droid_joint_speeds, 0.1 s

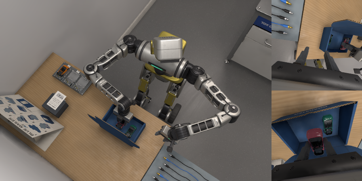R joints 93 22 -87 99 -101 91 79, 469 -43 120, 26 -1 -97, 4 100 0, 42. L joints 115 62 -103 104 -63 73 39, 450 210 191, 14 -43 -89, -6 -90 42, 50. Torso joints 389. Base. Camera 763 269 1615, -32 -21 -92, -50 87 -3

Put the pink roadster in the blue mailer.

[-0.30, 0.02, -0.31, 0.02, -0.34, -0.36, 0.08, 0.67, 0.00, 0.00, 0.00, -0.01, 0.01, 0.00, -0.01, 0.55, -0.002, 0.000, 0.000, 0.00]
